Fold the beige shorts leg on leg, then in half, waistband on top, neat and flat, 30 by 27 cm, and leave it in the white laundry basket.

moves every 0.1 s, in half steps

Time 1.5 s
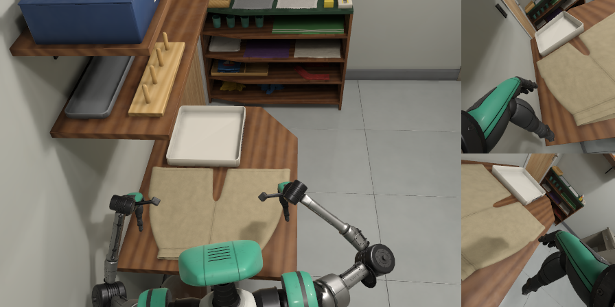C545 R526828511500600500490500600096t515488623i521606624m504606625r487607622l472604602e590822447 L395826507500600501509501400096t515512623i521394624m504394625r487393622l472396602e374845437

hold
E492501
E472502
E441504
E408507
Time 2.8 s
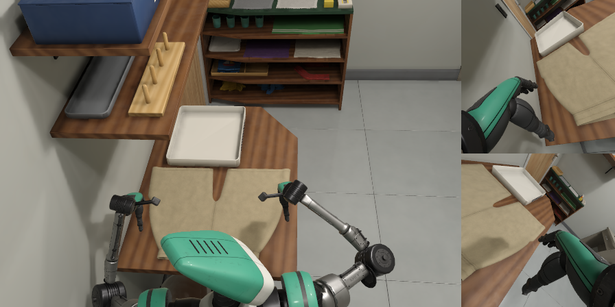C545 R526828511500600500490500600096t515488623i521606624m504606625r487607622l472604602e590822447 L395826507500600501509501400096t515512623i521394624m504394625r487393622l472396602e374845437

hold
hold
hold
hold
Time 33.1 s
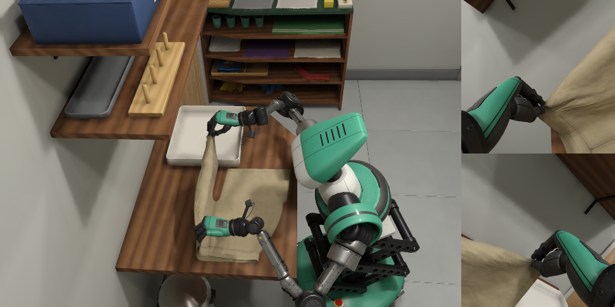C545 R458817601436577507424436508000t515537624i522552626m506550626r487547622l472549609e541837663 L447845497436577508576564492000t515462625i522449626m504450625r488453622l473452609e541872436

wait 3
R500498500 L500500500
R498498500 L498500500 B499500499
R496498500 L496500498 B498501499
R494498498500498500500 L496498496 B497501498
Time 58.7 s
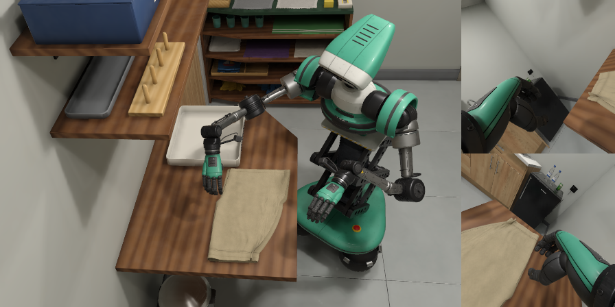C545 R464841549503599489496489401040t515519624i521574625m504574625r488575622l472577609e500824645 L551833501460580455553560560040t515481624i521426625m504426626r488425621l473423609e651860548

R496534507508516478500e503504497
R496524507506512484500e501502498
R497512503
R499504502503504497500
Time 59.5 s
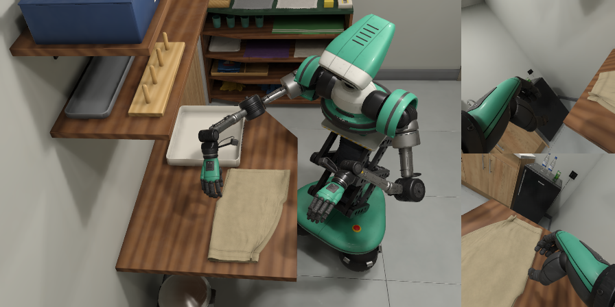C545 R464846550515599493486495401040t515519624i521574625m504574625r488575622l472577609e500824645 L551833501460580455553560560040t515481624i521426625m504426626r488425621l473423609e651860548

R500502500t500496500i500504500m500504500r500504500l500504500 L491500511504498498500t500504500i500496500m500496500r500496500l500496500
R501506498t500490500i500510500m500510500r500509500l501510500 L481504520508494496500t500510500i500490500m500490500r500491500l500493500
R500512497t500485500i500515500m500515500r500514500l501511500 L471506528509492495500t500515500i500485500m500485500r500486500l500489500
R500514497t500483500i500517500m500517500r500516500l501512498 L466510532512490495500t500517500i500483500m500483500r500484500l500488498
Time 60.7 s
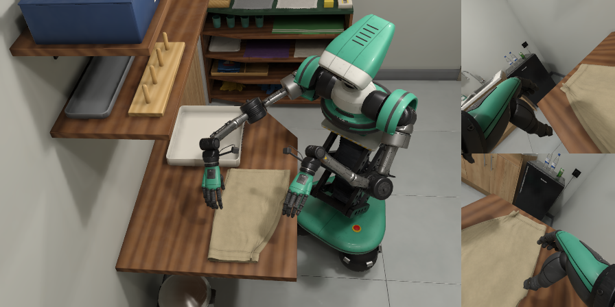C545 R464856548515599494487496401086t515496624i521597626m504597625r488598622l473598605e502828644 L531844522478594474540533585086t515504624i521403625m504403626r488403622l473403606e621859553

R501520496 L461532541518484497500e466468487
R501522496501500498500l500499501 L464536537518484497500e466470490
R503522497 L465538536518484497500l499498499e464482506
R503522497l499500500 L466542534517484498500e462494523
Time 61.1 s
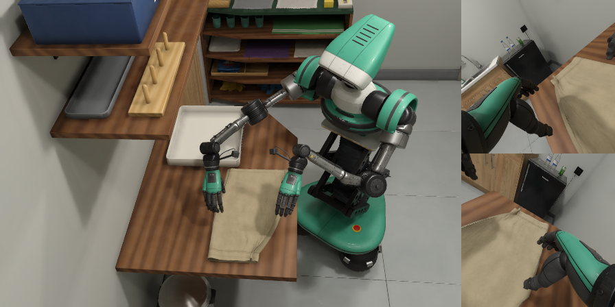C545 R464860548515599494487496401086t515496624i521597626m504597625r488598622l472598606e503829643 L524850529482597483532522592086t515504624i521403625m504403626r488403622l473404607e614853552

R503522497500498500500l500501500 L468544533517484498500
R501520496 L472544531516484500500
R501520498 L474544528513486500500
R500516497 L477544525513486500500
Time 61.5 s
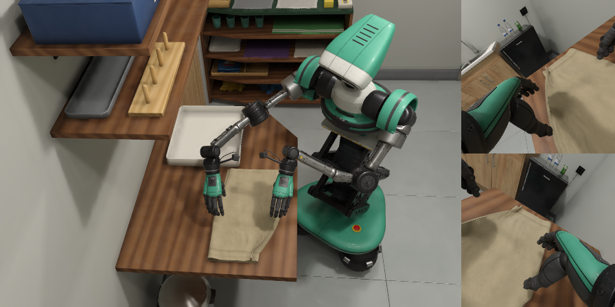C545 R464865547516599495488497401086t515496624i521597626m504597625r488598622l473597606e504830642 L518861536484598492520511597086t515504624i521403625m504403626r488403622l473405607e608854559

R503516497 L479544522511488499500
R503514497502498501500 L482540519510488500500e487498513
R501512498 L486536517509490502500e493494499
R500508497 L490528512507492501500e494494498
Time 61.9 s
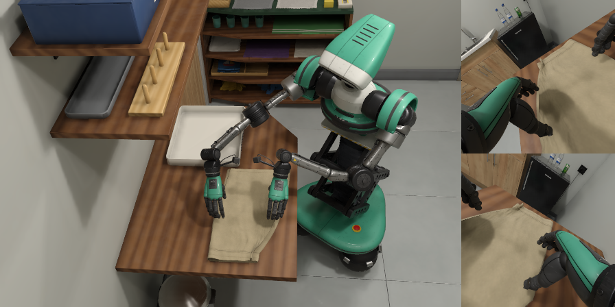C545 R464868546515599496489497401086t515496624i521597626m504597625r488598622l473597606e504831641 L514869540484599498512504599086t515504624i521403625m504403626r488403622l473405607e605854562

R500506500 L494518508
L497504503502498501500
hold
hold
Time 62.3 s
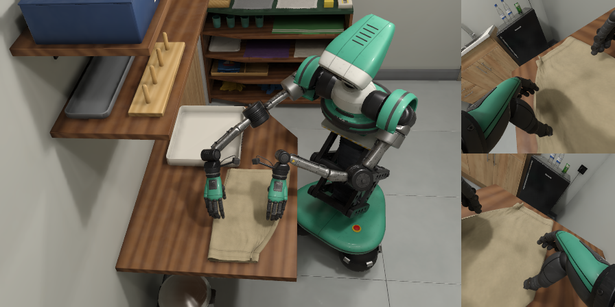C545 R464869546515599496489497401086t515496624i521597626m504597625r488598622l473597606e505831641 L513870541484599499511503599086t515504624i521403625m504403626r488403622l473405607e604854562

hold
hold
hold
R501500498
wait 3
R500504500 L500504500
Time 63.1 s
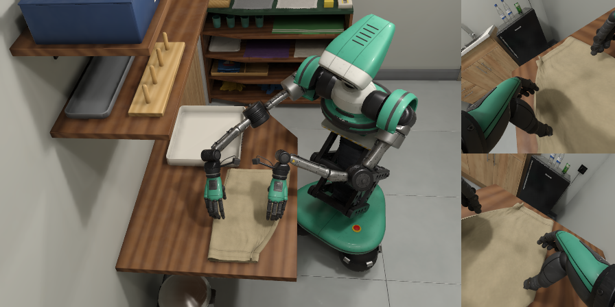C545 R464869546515599496489497401086t515496624i521597626m504597625r488598622l473597606e505831641 L514870541484599499511503599086t515504624i521403625m504403626r488403622l473405607e604854562

R502512501 L500510500
R502518501 L497516500
R502520501 L497518500501500498500
R502522501501500498500 L497518500
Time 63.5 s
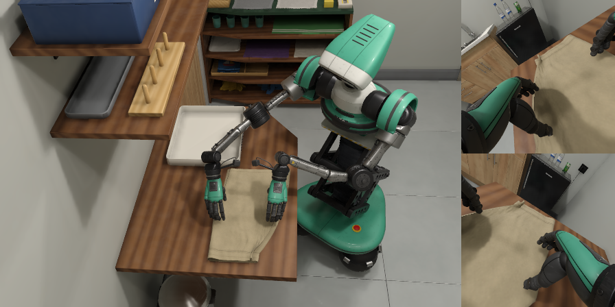C545 R465871546515599496489497401086t515496624i521597626m504597625r488598622l473597606e505832641 L513873541484599499511503599086t515504624i521403625m504403626r488403622l473405607e605855562

R503522500 L499518502
R503518500 L499516502
R503514500 L500512500
R500508500 L500506500
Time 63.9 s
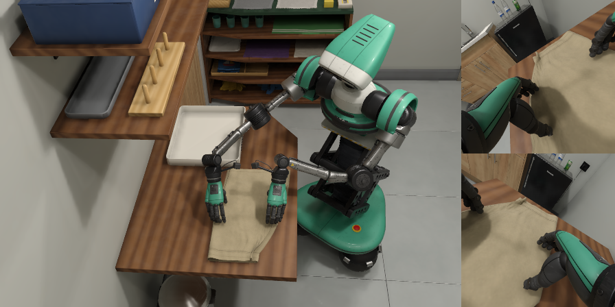C545 R465876546516599496489498401086t515496624i521597626m504597625r488598622l473597606e506833640 L513876541485599500511502599086t515504624i521403625m504403626r488403622l473405607e605856563

L500502500
hold
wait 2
R502500501 L500500500
R502504501 L499504502
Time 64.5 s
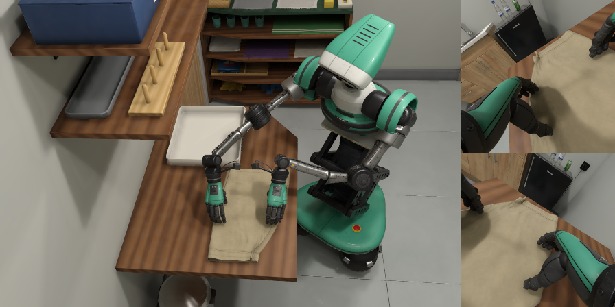C545 R465876546516599496489498401086t515496624i521597626m504597625r488598622l473597606e506833640 L513877541485599500511502599086t515504624i521403625m504403626r488403622l473405607e605856563

R502508501 L499508502
R503510500 L499510502
R503510500 L500508500
R503510500 L500508500
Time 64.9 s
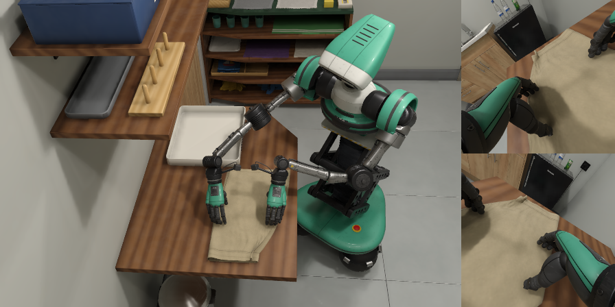C545 R465878546516599496489498401086t515496624i521597626m504597625r488598622l473597606e506834640 L512879541485599500511502599086t515504624i521403625m504403626r488403622l473405607e605856564

R500508500 L500508500
R502510501 L497510500
R503510500 L497512500
Rm501501500
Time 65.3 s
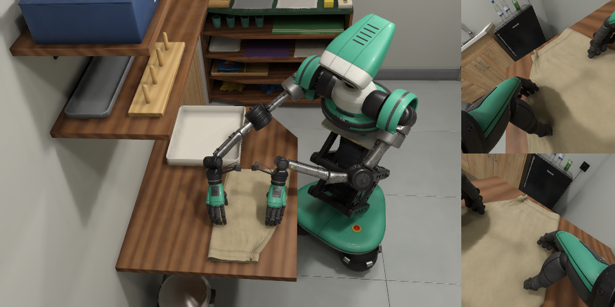C545 R465879546515599495489497401086t515496624i521597626m503597625r488598622l473597606e507835640 L512879541484599499511503599086t514504624i521403625m504403625r488403622l473405607e605856564

R501510498
R500512500
Lt501499500
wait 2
Rt501506500i500496499m500494500r500495500l500495502 Lt501494500i500505500m500505500r500505500l500505502
hold
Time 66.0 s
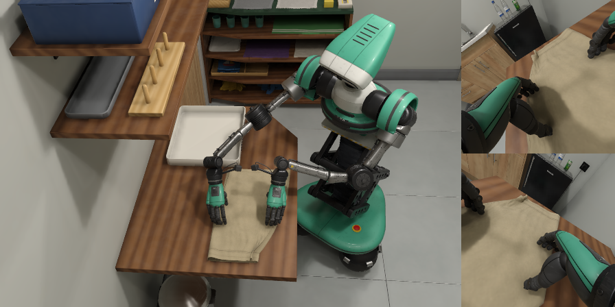C545 R465879546515599495489497401085t514496624i521596626m504597625r488597622l473596607e507835640 L512880541484599499511503599085t514504624i521404625m504403625r488403622l473406607e605856564

Ri500496500r500495500l500495502 Lr500505500l500506502
Rt500507501i500493501m500494501r500495500l500494501 Lt500493501i500505500m500506501r500505500l500505501
Rt500507501m500494501r500494500l499496500 Lt500492501i500505500r500505500l500503500
Ri500495500l499497500 Li500505500m500506501r500505500l499500499
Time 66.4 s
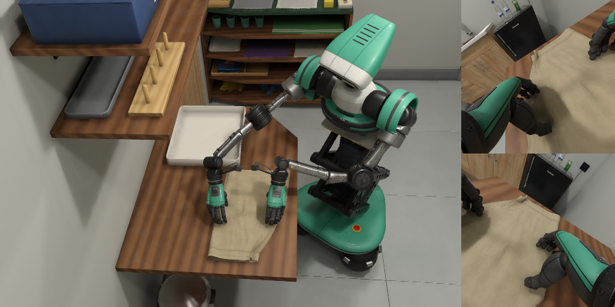C545 R466879546515599495489497401074t515501624i521588626m504592625r488592621l473584611e507835640 L512879541484599499511503599075t515499624i521411625m504406625r488411622l474417611e605856564

Ri500497499m500495500r500494500l499501499 L500512500i500505500r500505500
Ri500497499m500495500r500494500l499503498 Lt500495500i500505500m500505500r500505500l499497498
Ri500495500m500495500l499503498 Li500505500m500505500r500505500l499497498
Rt500504500i500494501m500495501r500494500l499507498 Lt500495500i500505500m500505500r500505500l499492498
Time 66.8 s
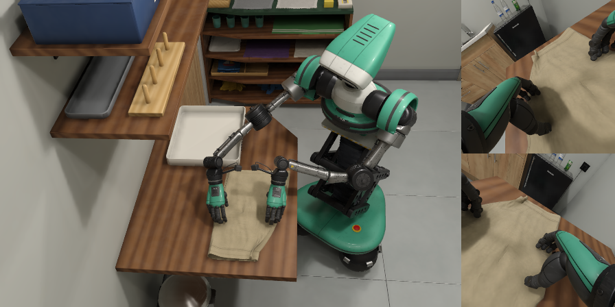C545 R466879546515599495489497401070t515502625i521584625m504589625r488587621l473582611e507835640 L512880541484599499511503599071t515498624i521416625m504408625r488416622l473417611e605856564

Rm500495501l499508498 L500510497t500494500i500505500m500505500r500505500
Rt500505500i500495500m500495501r500495500 Li500505500m500505500r500505500
R499514502t499505500i500495499m500495500r499495500 L500512497t500494500i500505500m500505501r500505500
Rt499505500i500494499m500495500r499495500 Lt500493500i500505500m500505501r500505500
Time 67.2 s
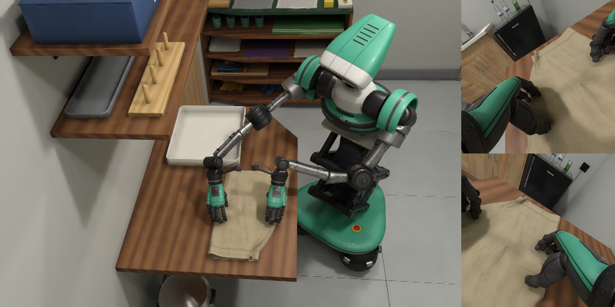C545 R466879546515599495489497401063t516504624i521577625m504587625r488582621l472590609e507835640 L512879541484599499511502599064t515496624i521423625m504411625r488422622l472409609e605856564

R500512503t499506500i500495500r500495500 Li500505500m500505501r500505500
Ri500496500m500495500r500495500 L500512500t500493500i500505500r500505500
Rt500506500i500496500m500495500r500495500 Lt500493500i500505500m499505500r500505500
R499514502t500506500i500495500r500495500 Li500505500r500505500
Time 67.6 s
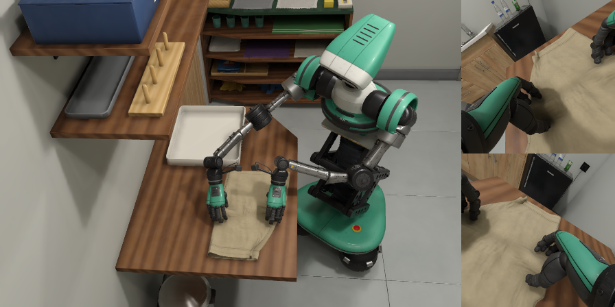C545 R466879546515599495489497401056t515507624i521572625m504583625r488578621l472590609e507835640 L512879541484599499511503599056t516492624i521429626m504413625r488428622l472409609e605856564

Rt500506500m500495500r500495500 Lt499493500i500505500m499505500r500505500
Rt500506500i500496500r500495500 Li500506500m500505500r500505500
R499512502t500506500i500495500m500496500 Lt499494501i500506500r500505500
Rt500506500i500495500m500496500r500495500 Lt500494500i500506499m500505500r500505500
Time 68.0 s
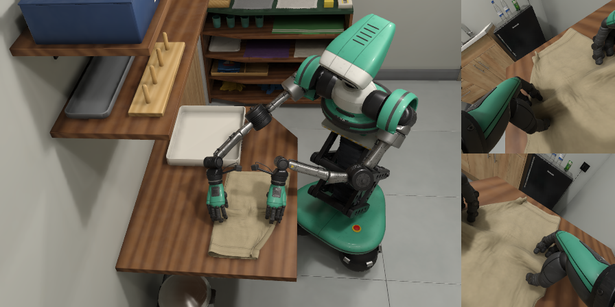C545 R466879546515599495489497401050t516509624i521567625m504580625r488574621l472590609e507835640 L512879541484599499511503599050t515490624i521434626m504416625r488433622l472409609e605856564

Rt499506500i500495500m500496501 Li500507499r500505500
Rt499506500i500495500m500496501r500496500 Li500506500m500504501r500506500
R499514502t499506500i500495500m500496501r500496500 Lt499494500m500504501r500506500
Rt500506500i500495500m500495500r500496500 Lt499494500i500505500m500504501r500506500
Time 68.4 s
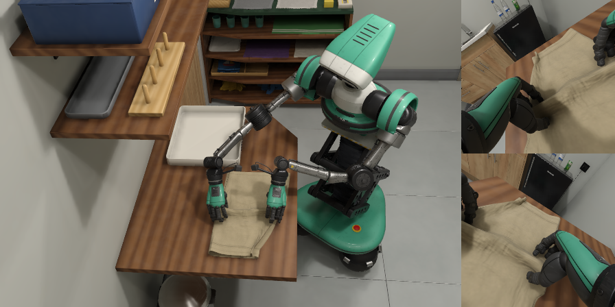C545 R466879546515599495489497401042t515512624i521561626m504576625r488570621l472590609e507835640 L512879541484599499511502599041t516487624i521440626m504421625r488440622l472409609e605856564

Rt500506500i500494500m500495500r500495500 Lt499494500i500507499m500505500r500506499
R497514503t500506500i500494500m500495500 Lt499494500i500507499m500505500r500506499
Rt500506500i500494500m500495500r500495500 Lt499494500i500506500m500505500r500506499
Rt500506500i500493499m499495500r500495500 Lt499493500i500505500m500504501r500505500
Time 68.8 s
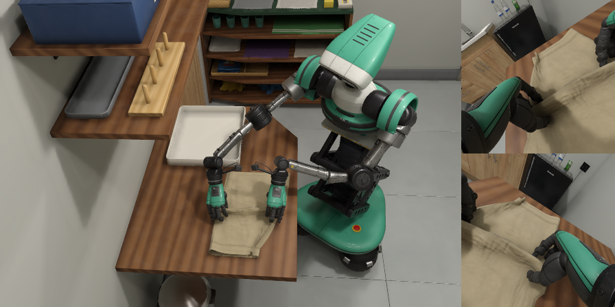C545 R466879546515599495489497401034t516514625i521555626m505572625r488566622l472590609e507835640 L512879541484599499511502599034t516485625i521446626m504425625r488446621l472409609e605856564

Rt499507500i500493499r500495500 Li500506500m500504501r500505500
R499512502i500494499m500496500r500495500 Lt500497499i500507498m500504500r500505500
Rt499507500i500495499m500496501r500495500 Lm500505500r500505500
R499514502t500502500m500496501r500494500 Lm500505500
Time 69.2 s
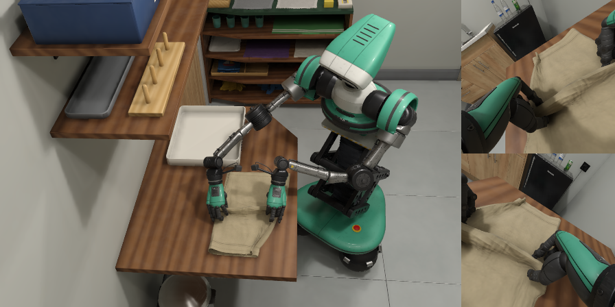C545 R466879546515599495489497401027t515517625i522549625m504568625r488562622l472590609e507834640 L512879541484599499511502599027t516484624i521455624m504429625r488451622l472409609e605856564

Rm500495500r500494500 Lm500505500
Rm500494500r500494499 Lm500504500
R499514504r500493499 Lt499497500m500504500
Rm500495500r500494499 Lm499504500
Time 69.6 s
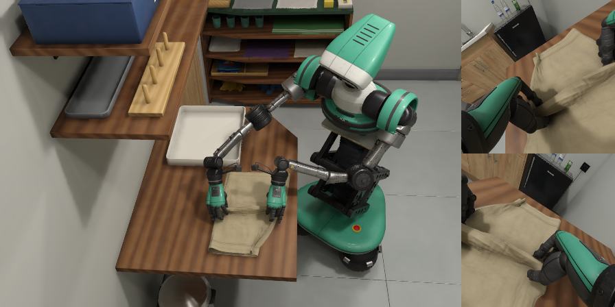C545 R466879546515599495489497401025t515516625i521547625m504564626r488556622l472590609e507835640 L512879541484599499511503599026t516485624i521456623m505432625r488453622l472409609e605856564

Rt500506499i499499499m500499499r500494500 Lm499504500
Rt500517497i499493497m500497498r500495500 Lm500504500
Rt502529493i498488494m500494497l501499500 Lm500504500
R497512503t502534490i498485493m500492498 L500512500t500490499i500500501m500501500r500496500
